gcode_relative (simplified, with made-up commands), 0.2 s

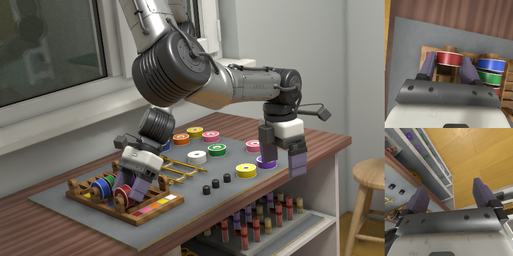R 329 -118 147, 0 0 -100, 64 -77 1, 94. L -42 -106 68, -34 -55 -76, -86 52 0, 53. Camera 453 -1286 628, -25 92 -31, 97 23 -10

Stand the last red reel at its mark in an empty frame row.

T2 G91 G1 X0.8 Y-0.5 Z-5.2 A0.0 B0.0 C0.0 S47.1
